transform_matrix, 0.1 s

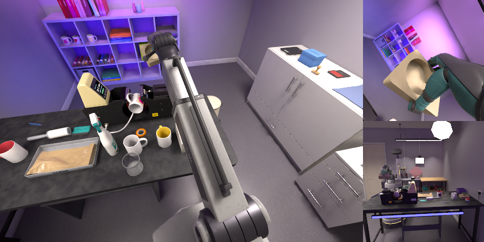R 809 16 419, 55 -23 -81, 83 24 50, 93, tips 15 -15 119, 21 108 117, 4 107 121, -13 105 120, -28 100 100. Base. Camera 28 144 757, 63 -21 -75, -32 -95 0
matrix: -0.080 0.834 0.545 0.809 0.945 0.238 -0.225 0.016 -0.318 0.497 -0.807 0.419; gripper: 0.093; thumb: 0.015 -0.015 0.119; index: 0.021 0.108 0.117; middle: 0.004 0.107 0.121; ring: -0.013 0.105 0.120; little: -0.028 0.100 0.100
base: 0.000 0.000 0.000

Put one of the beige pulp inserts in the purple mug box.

matrix: -0.080 0.835 0.545 0.809 0.944 0.239 -0.227 0.017 -0.320 0.496 -0.807 0.419; gripper: 0.092; thumb: 0.014 -0.011 0.120; index: 0.021 0.101 0.120; ring: -0.013 0.103 0.120
base: 0.005 0.043 0.000
